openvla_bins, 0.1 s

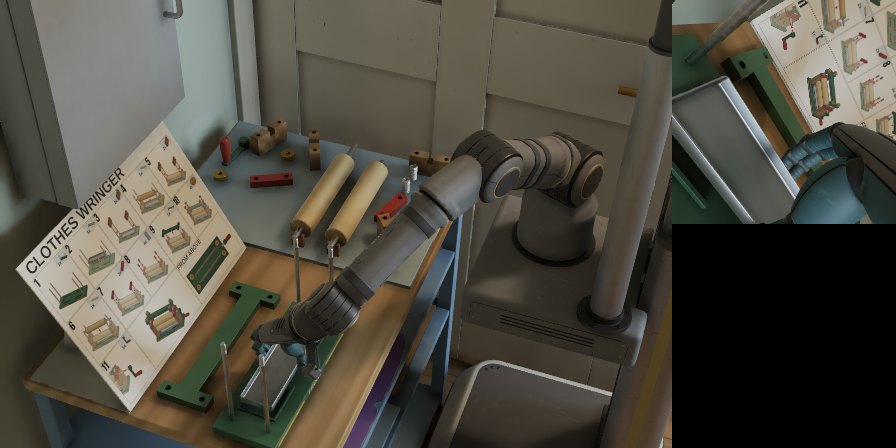R -87 217 1599, 11 59 80, -92 -25 31, 51, tips 12 8 104, 17 71 105, 3 72 105. Base. Camera 1249, -1 -76 -65

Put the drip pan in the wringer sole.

128 130 129 128 128 128 116 128 128 128 128 128 128 128 128 128 128 128 128
